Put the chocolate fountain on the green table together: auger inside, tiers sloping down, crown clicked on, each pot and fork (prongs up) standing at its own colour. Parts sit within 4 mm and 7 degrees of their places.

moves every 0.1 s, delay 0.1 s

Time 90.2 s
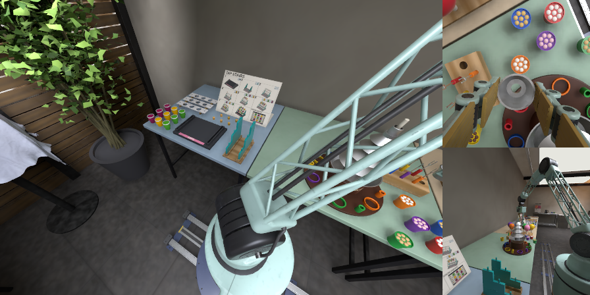C546 R701607327502600500408502460054e600463303

R470456515500498502500
R469456515500498502500
R468456515500497502500
R468457515
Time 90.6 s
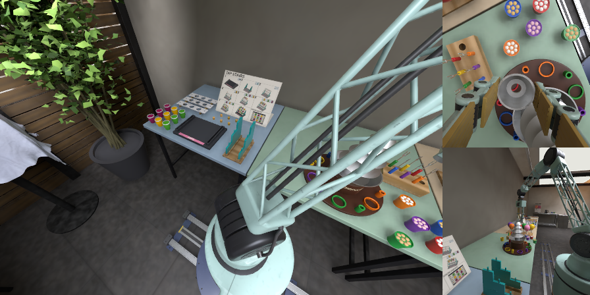C546 R688588333502600499410501457054e584454303

R469458516501498502500
R468458516501497502500
R466460517500497502500
R463463519500498502500
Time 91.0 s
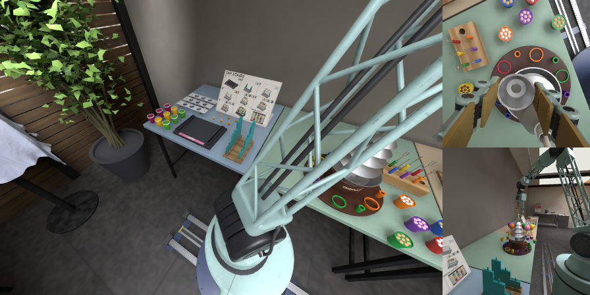C546 R675570340502600500411501454054e568448302

R461469520500498502500
R461476519500498502500
R466488517500498502500
R473498514501498502500
